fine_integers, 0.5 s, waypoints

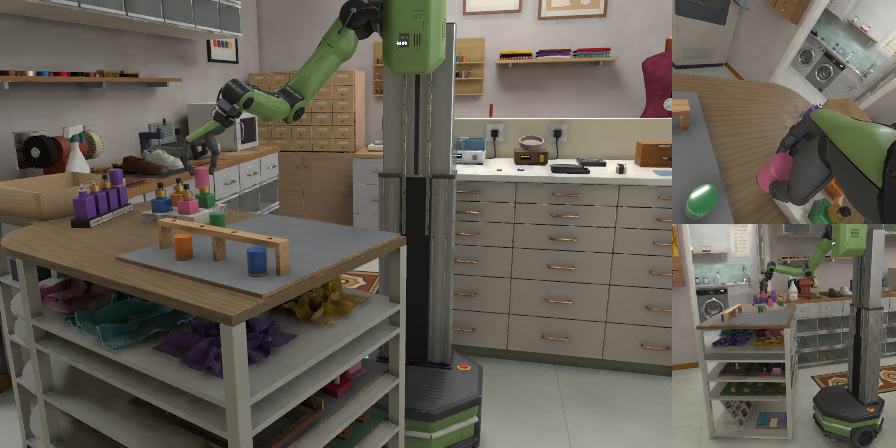R 512 -500 1047, 2 0 -100, 29 -96 1, 32, tips 15 23 124, 24 70 125, 6 70 125, -10 43 56. Base. Camera 1882 244 1260, -94 -26 -24, -26 97 -2
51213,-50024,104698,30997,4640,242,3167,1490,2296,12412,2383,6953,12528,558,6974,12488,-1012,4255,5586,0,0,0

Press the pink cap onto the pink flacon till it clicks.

45243,-57805,105915,30977,-4162,-108,1674,1733,5027,11592,2184,5413,12115,544,5631,12005,-1010,4258,5578,-1,0,3
